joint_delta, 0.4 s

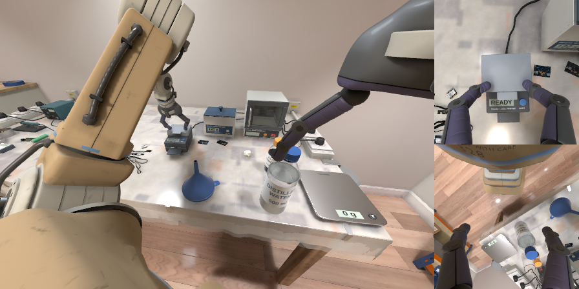R joints 157 -19 -128 53 71 103 -147, 280 43 297, 0 0 -100, 0 100 0, 126, tips 0 -74 146, 0 74 147. L joints 143 8 112 101 44 18 -75, 387 614 100, 28 26 -92, 67 -74 0, 56, tips 0 37 146, 0 -36 146. Torso joints 298. Camera 109 64 422, 57 59 -58, 72 -70 0

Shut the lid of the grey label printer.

R497499503496494504496500 L489509508497499493502501t500499500i500500501
